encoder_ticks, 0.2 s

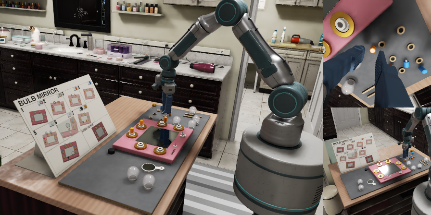R joints -10 37 100 0 42 131, 586 100 82, 0 0 -100, 86 -51 0, 27. Torso joints 200. Base. Camera -321 1061 609, 65 -67 -37, -70 -71 6
1933,2472,3187,2050,2528,3537,27,200,0,0,2048

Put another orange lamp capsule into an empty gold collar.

1933,2498,3191,2050,2498,3537,27,200,0,0,2048
